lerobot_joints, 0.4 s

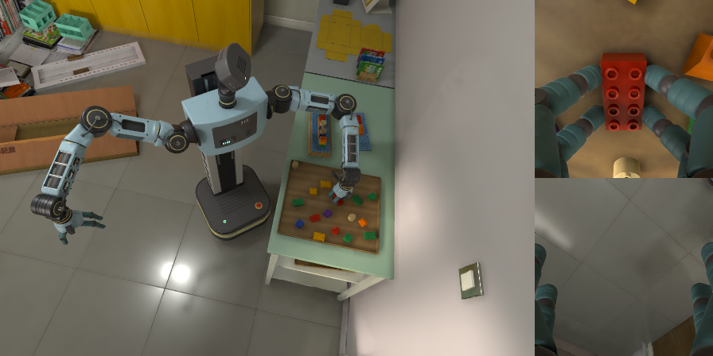R joints 32 130 -58 84 -54 78 50, 215 -671 228, 0 0 -100, 0 100 0, 112, tips 19 -66 131, 19 66 131, -19 66 131, -19 -66 131. L joints 85 64 -102 93 -93 74 121, 481 351 26, 0 1 -100, -2 100 1, 27, tips 19 21 131, 19 -22 131, -19 -22 130, -19 21 131. Torso joints 642. Base. Camera 844 -306 1358, -40 27 -88, 47 88 5
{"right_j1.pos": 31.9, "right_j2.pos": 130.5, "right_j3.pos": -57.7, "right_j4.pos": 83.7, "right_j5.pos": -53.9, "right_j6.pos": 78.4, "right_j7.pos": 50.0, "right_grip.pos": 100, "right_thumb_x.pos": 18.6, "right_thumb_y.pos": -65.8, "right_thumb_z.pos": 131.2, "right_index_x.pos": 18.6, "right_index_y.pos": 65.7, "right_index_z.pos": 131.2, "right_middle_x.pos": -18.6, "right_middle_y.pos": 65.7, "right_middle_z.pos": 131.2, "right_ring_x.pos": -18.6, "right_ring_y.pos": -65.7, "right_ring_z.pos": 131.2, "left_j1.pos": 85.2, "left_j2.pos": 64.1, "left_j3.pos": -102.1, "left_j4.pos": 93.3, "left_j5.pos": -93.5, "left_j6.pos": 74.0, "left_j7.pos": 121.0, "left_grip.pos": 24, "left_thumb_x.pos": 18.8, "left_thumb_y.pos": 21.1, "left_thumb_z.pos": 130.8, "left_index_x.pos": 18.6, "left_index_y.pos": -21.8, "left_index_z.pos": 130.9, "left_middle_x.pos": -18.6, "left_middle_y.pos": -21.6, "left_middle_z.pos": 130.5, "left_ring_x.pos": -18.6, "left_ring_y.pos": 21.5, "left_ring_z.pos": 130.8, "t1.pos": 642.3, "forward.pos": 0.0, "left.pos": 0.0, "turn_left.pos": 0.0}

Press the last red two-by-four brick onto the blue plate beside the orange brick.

{"right_j1.pos": 32.0, "right_j2.pos": 130.6, "right_j3.pos": -57.8, "right_j4.pos": 83.8, "right_j5.pos": -53.9, "right_j6.pos": 78.4, "right_j7.pos": 50.0, "right_grip.pos": 100, "right_thumb_x.pos": 18.6, "right_thumb_y.pos": -65.8, "right_thumb_z.pos": 131.2, "right_index_x.pos": 18.6, "right_index_y.pos": 65.7, "right_index_z.pos": 131.2, "right_middle_x.pos": -18.6, "right_middle_y.pos": 65.7, "right_middle_z.pos": 131.2, "right_ring_x.pos": -18.6, "right_ring_y.pos": -65.7, "right_ring_z.pos": 131.2, "left_j1.pos": 88.0, "left_j2.pos": 67.7, "left_j3.pos": -100.5, "left_j4.pos": 96.5, "left_j5.pos": -92.6, "left_j6.pos": 78.0, "left_j7.pos": 119.8, "left_grip.pos": 9, "left_thumb_x.pos": 18.8, "left_thumb_y.pos": -2.5, "left_thumb_z.pos": 119.2, "left_index_x.pos": 18.6, "left_index_y.pos": 16.7, "left_index_z.pos": 109.0, "left_middle_x.pos": -18.6, "left_middle_y.pos": 15.8, "left_middle_z.pos": 109.7, "left_ring_x.pos": -18.6, "left_ring_y.pos": -15.8, "left_ring_z.pos": 109.9, "t1.pos": 642.2, "forward.pos": -0.2, "left.pos": 0.1, "turn_left.pos": 0.0}
